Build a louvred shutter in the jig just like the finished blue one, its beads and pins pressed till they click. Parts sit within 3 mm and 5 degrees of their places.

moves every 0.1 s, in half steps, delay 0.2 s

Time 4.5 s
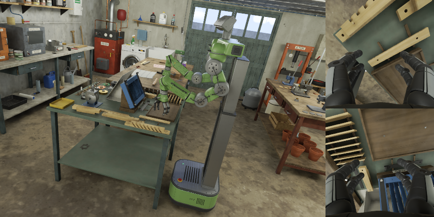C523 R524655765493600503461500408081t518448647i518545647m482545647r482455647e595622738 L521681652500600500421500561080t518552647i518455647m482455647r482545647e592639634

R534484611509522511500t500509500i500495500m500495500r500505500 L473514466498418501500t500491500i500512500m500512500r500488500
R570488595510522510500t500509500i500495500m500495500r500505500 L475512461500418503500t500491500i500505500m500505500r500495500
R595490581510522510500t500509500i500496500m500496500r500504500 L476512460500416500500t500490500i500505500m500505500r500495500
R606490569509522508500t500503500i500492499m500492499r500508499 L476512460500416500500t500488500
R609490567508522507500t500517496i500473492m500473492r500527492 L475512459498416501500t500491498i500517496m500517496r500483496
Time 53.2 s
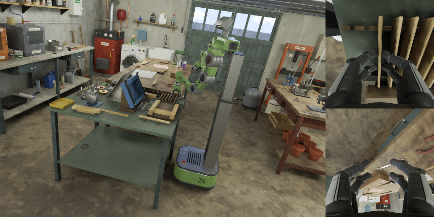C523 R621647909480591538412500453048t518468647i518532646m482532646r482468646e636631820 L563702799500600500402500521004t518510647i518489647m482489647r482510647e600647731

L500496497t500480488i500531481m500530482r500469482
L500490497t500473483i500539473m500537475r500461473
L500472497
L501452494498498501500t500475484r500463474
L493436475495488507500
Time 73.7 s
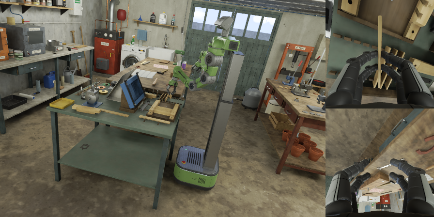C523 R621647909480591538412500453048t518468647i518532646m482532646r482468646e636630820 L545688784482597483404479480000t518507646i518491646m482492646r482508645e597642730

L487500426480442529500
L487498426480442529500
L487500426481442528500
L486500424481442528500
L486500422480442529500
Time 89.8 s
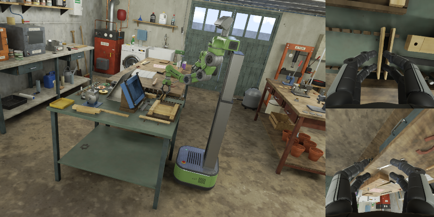C523 R621647909480591538412500453048t518468647i518532646m482532646r482468646e636630820 L533692805500600498402500520013t518514647i518486646m482486647r482514647e581629745

hold
hold
hold
hold
hold
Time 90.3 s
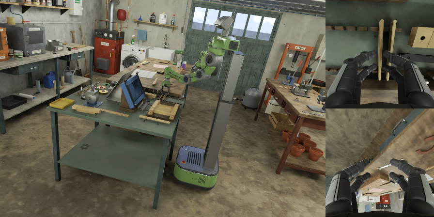C523 R621647909480591538412500453048t518468647i518532646m482532646r482468646e636630820 L533696805500600500402500521013t518514647i518486646m482486647r482514647e581630744

L502510499
L502522499
L502524499
L502520499
L505516496
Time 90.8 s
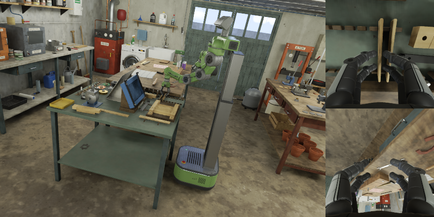C523 R621647909480591538412500453048t518468647i518532646m482532646r482468646e636630820 L533699805500600500402500521013t518514647i518486646m482486647r482514647e581630745

L509510495
L508504497
Lr500501500
hold
Lr500502500
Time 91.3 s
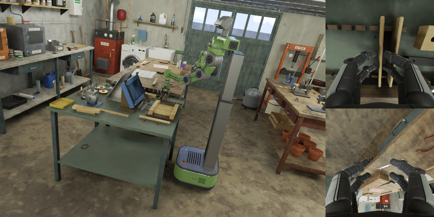C523 R621647909480591538412500453048t518468647i518532646m482532646r482468646e636630820 L534702805500600500402499521013t518514647i518486646m482486647r482513646e582631744

Lr500502501
Lt500497500i500503500m500503500r500499501
L500500497t500495500i500505500m500505500r500497501
L499500498t500495500m500505500r500495500
Lt500495500i500505500m500505500r500495500
Lt500500499i500501500m500501500r500497500
Lt500490495i500515493m500516492r500485493
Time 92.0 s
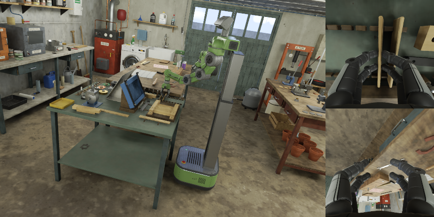C523 R621647909480591538412500453048t518468647i518532646m482532646r482468646e636630820 L534702805500600500402500521005t518510647i518489647m482489647r482510647e582631744

Lt500479488i500529482m500530481r500471482
L500496497t500472483i500538473m500539472r500462472
L500488497m500538474r500463474
L502472499t500474484i500536475
L502454496498498501500
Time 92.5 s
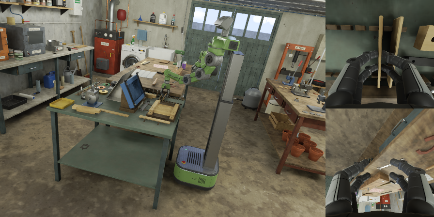C523 R621647909480591538412500453048t518468647i518532646m482532646r482468646e636630820 L534702805500600500402500521000t518508645i518492646m482492646r482508646e582631744

L505438481495488507500
L508436465490474513500
L511456450488458520500
L514480440484448525500
L514496438480444526500
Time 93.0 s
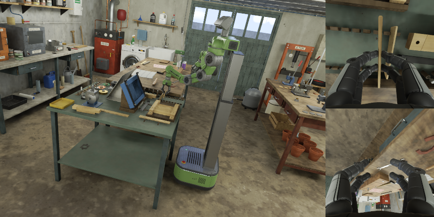C523 R621647909480591538412500453048t518468647i518532646m482532646r482468646e636630820 L534689801493600496401494508000t518508645i518491646m482492646r482508646e586633741

L510498439478442527500
L510500441481442528500
L511500443481442528500
L511498440480442529500
L511498440480442529500
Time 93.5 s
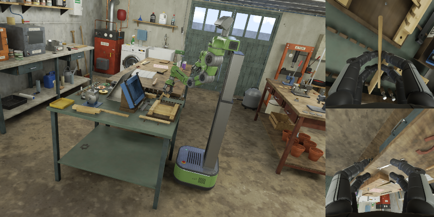C523 R621647909480591538412500453048t518468647i518532646m482532646r482468646e636630820 L537687785478594474412469463000t518508645i518491646m482492646r482508646e593636737

L510498441481444528500
L510500441481444528500
L510500439481442528500
L509502437481444528500
L506508434483450524500
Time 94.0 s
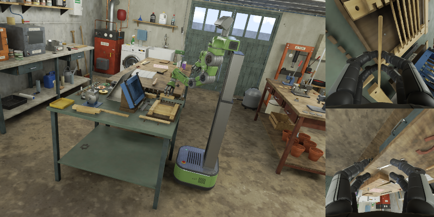C523 R621647909480591538412500453048t518468647i518532646m482532646r482468646e636630820 L539687771476583449446445437000t518508645i518491646m482492646r482508646e594636737

L503516433485458520500
L499522444492474512500
L497524461
L498516478498500501500
hold
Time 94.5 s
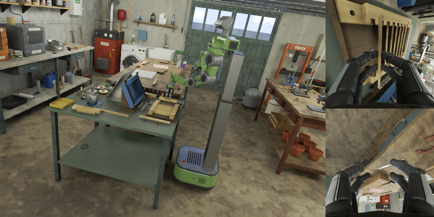C523 R621647909480591538412500453048t518468647i518532646m482532646r482468646e636630820 L540690755485571431485430431000t518508645i518491646m482492646r482508646e593635735

hold
hold
hold
hold
L500504490505504503500
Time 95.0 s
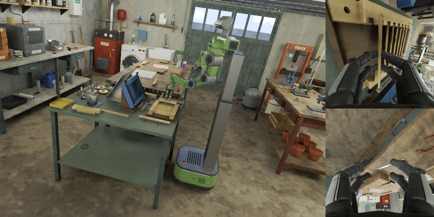C523 R621647909480591538412500453048t518468647i518532646m482532646r482468646e636630820 L540692753485570431485429431000t518508645i518491646m482492646r482508646e593637733

L500508484509508505500
L502512480507508505500
L501512482e511510481
L498516481500498500500e501504492
L495518481500496497500e495502497
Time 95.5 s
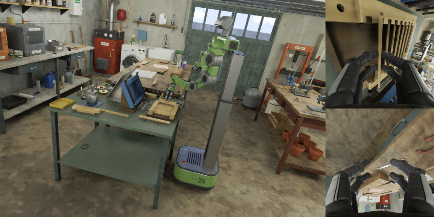C523 R621647909480591538412500453048t518468647i518532646m482532646r482468646e636630820 L540694749480573434484431429000t518508645i518492645m482492646r482508646e597641728

L494520479501494494500
L493520478499494493500
L494518479499496496500
L496514482
L500508490500498500500
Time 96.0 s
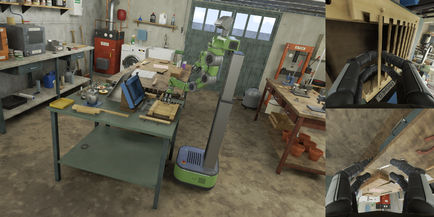C523 R621647909480591538412500453048t518468647i518532646m482532646r482468646e636630820 L538699745486573433484432429000t518508645i518491645m482492646r482508646e595642727

hold
hold
hold
Lt500487493i500520489m500521489r500479489
L502498499t500501500i500501500m500501500r500499500
Li500499500m500499500r500501500
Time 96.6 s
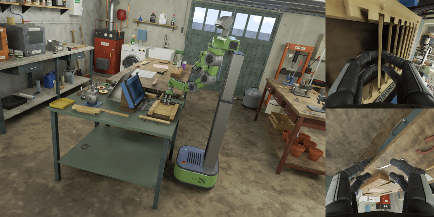C523 R621647909480591538412500453048t518468647i518532646m482532646r482468646e636630820 L538700744486573433484431429001t518508645i518491646m482492646r482508646e595642727

Lt500501500i500499500m500499500r500501500
Lt500501499i500499499m500499499r500501499
Lt500502499i500498499m500498499r500501499
hold
Lt500501500i500499500m500499500r500501500
L502498499m500499500r500502500
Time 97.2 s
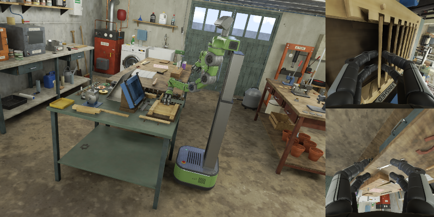C523 R621647909480591538412500453048t518468647i518532646m482532646r482468646e636630820 L538700744486573433485431429007t518512645i518488645m482488646r482511646e595642727

Lt500501501i500499501m500499501r500502501
L502498499t500502501m500498501r500502501
Li500499501
L502498499r500501500
L502498499i500499500
L503488508
L506474521
L506462546503510495500
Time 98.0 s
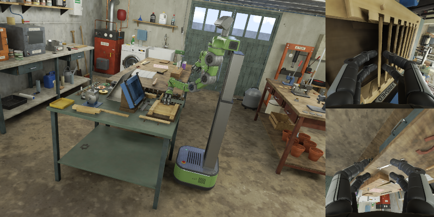C523 R621647909480591538412500453048t518468647i518532646m482532646r482468646e636630820 L538700744486573433484431429012t518514646i518486646m482486646r482514647e595642727

L502456573510528487500
L492462590515546478500
L486478592519562469500
L481490589522572467500
L479494586524576466500
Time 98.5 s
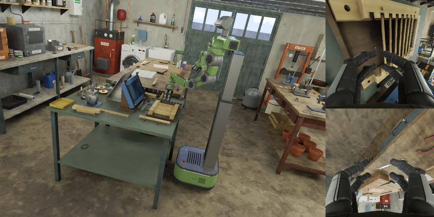C523 R621647909480591538412500453048t518468647i518532646m482532646r482468646e636630820 L537691761480579443460440431012t518514646i518486646m482486646r482514646e593637734

L477494584525576465500
L479494583525574465500
L477494584527574466500
L476492588527576466500
L474498587527574466500
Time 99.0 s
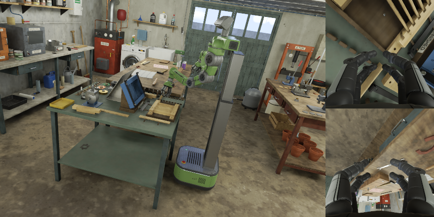C523 R621647909480591538412500453048t518468647i518532646m482532646r482468646e636630819 L531690785481595475410473467012t518514646i518486646m482486647r482514646e588634739

L476506585525570467500
L481518566519552475500
L490530533511528488500
L499532506
hold
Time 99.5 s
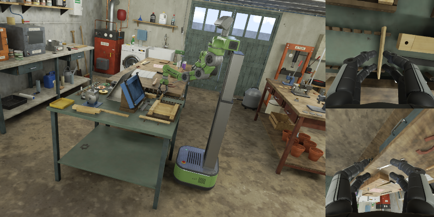C523 R621647909480591538412500453048t518468647i518532646m482532646r482468646e636630819 L526693806500600498402500519012t518514646i518486646m482486647r482514646e576624748

L502502496
hold
L500500497502500499500
hold
hold
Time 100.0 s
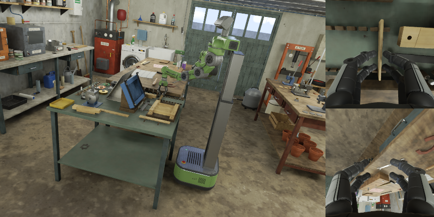C523 R621647909480591538412500453048t518468647i518532646m482532646r482468646e636630819 L526696806500600500402500521012t518514646i518486646m482486647r482514646e576625748

hold
hold
hold
L502508499
L500518500
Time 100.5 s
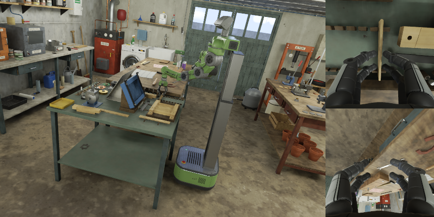C523 R621647909480591538412500453048t518468647i518532646m482532646r482468646e636630819 L526696806500600501402500521012t518514646i518486646m482486647r482514646e576625748

L500522500498500501500
L502520499
L506514498
L509510495
hold
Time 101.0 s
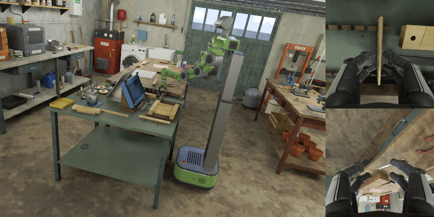C523 R621647909480591538412500453048t518468647i518532646m482532646r482468646e636630819 L526701807500600500402500521012t518514646i518486646m482486647r482514646e575624749

hold
hold
hold
Lt500496500i500504500m500505500r500495500
hold
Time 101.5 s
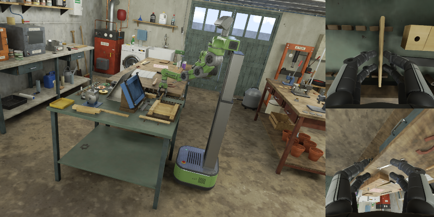C523 R621647909480591538412500453048t518468647i518532646m482532646r482468646e636630819 L526702807500600500402500521012t518514646i518486646m482486647r482514646e576625749

Lt500496500i500504500m500505500r500495500
Lt500496500i500505500m500505500r500495500
Lt500501500m500500499r500499500
Lt500496498i500507497m500508496r500492496
Lt500485492i500521488m500523487r500477487
Lt500475486i500533478m500535478r500464477
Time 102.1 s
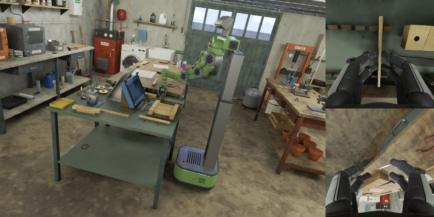C523 R621647909480591538412500453048t518468647i518532646m482532646r482468646e636630819 L526702807500600500402500521005t518511647i518490647m482490647r482510647e576625749

Lt500473484i500536475m500538474r500461473
Lm500537475
Lr500463474
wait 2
L502494496
L502480496
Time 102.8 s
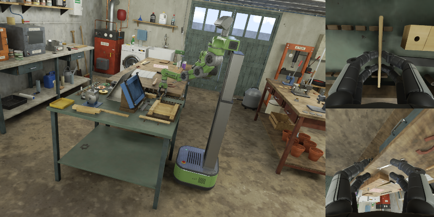C523 R621647909480591538412500453048t518468647i518532646m482532646r482468646e636630819 L526702807500600500402500521000t518508645i518492645m482492645r482508646e576625749

L503462498
L505446491498492504500
L511434476493480511500
L517444461488466517500
L523468451485452522500
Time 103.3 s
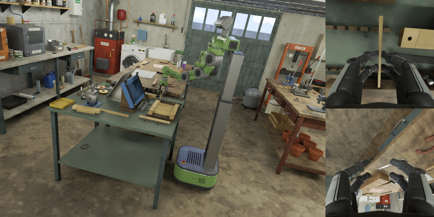C523 R621647909480591538412500453048t518468647i518532646m482532646r482468646e636630819 L527692805496600498401497515000t518508645i518492645m482492645r482508646e579627746

L525490447483446526500
L523498446481444528500
L523500449481442528500
L523500449481442528500
L521498450481444528500
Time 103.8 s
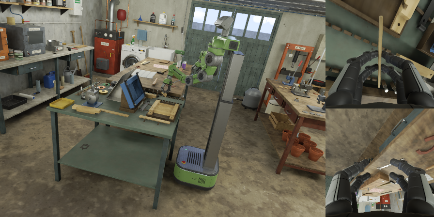C523 R621647909480591538412500453048t518468647i518532646m482532646r482468646e636630820 L532687791479595479408474471000t518508645i518492645m482492645r482508646e589633741

L522500447480444526500
L520498448481442528500
L520500448480442529500
L522500447480442529500
L521500445481442528500
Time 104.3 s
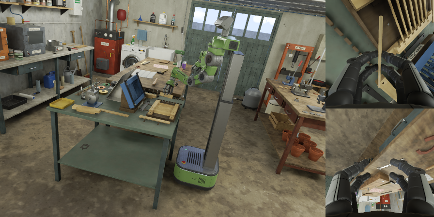C523 R621647909480591538412500453048t518468647i518532646m482532646r482468646e636630819 L538687778475584452441447438000t518508645i518492645m482492645r482508646e592633742

L518504442481446525500
L514512438485452522500
L510520441488466517500
L502524455
L498520471
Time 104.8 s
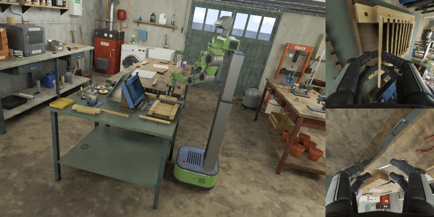C523 R621647909480591538412500453048t518468647i518532646m482532646r482468646e636630819 L542689763484571432484430430000t518508645i518492645m482492645r482508646e592632741

L499510486i500536475m500536476
Le495464509
hold
hold
hold
